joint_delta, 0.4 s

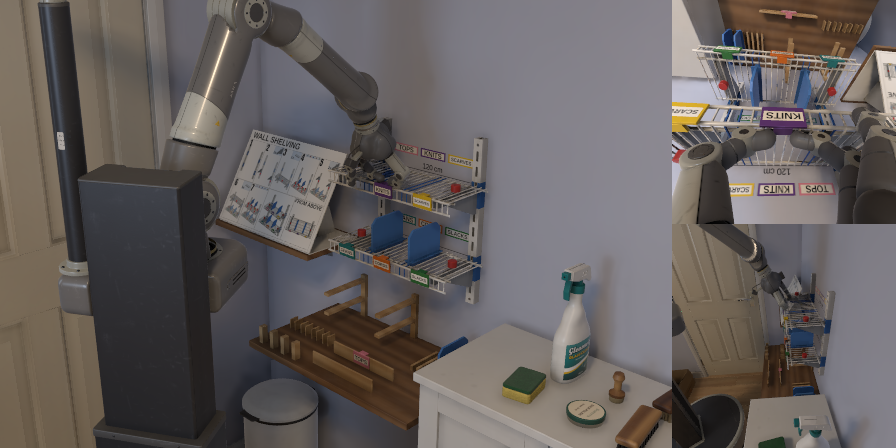R joints 27 20 -2 108 0 29 -103, 619 -293 514, 43 -19 -89, 47 88 4, 16, tips 0 -22 158, 30 97 175, 0 17 160, -30 97 175. Torso joints 930. Base. Camera -1366 -697 1131, 91 25 -34, 26 -97 0

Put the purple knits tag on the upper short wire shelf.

R500500500499499502500496t500501499i500501500m500499499r500499500 B500500500
